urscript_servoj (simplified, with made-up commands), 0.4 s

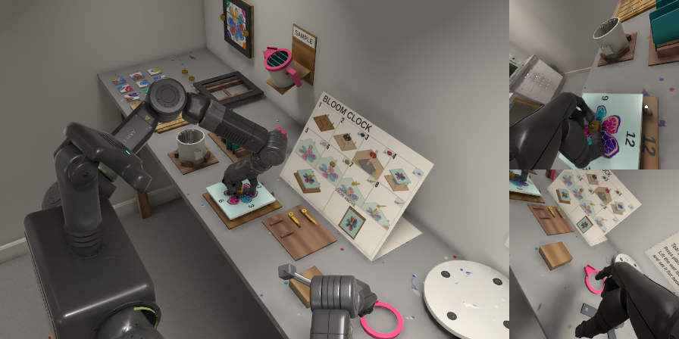R joints 110 76 -88 124 86 -67 26, 436 -267 133, 0 0 -100, 91 42 0, 61, tips 15 -5 125, 15 99 125, 6 43 74, -10 41 65, -21 39 59. L joints 124 20 -140 79 121 -97 171, 496 261 40, 0 0 -100, 67 -74 1, 9, tips 18 -30 106, 18 -63 108, 7 -45 63, -11 -43 56, -22 -42 51. Torso joints 218. Base. Camera -8 -670 979, 40 67 -63, 86 -51 0
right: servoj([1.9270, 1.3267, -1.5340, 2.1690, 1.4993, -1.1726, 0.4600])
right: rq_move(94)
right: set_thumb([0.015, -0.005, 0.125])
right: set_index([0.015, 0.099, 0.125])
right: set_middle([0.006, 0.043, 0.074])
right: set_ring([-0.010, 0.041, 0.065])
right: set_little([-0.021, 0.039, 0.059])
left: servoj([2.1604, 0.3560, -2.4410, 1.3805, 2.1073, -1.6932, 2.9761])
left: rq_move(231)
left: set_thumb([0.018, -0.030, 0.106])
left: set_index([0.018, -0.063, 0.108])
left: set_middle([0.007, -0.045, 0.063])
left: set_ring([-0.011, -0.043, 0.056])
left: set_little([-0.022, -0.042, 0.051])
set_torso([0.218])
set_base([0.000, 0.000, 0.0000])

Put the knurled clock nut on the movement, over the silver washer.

right: servoj([1.9265, 1.3241, -1.5346, 2.1680, 1.4982, -1.1727, 0.4615])
right: rq_move(93)
right: set_thumb([0.015, -0.006, 0.124])
right: set_index([0.015, 0.098, 0.125])
left: servoj([2.1706, 0.5161, -2.2878, 1.7348, 1.5965, -1.6267, 2.5939])
left: rq_move(255)
left: set_thumb([0.019, -0.041, 0.101])
left: set_index([0.020, -0.050, 0.102])
left: set_little([-0.022, -0.042, 0.050])
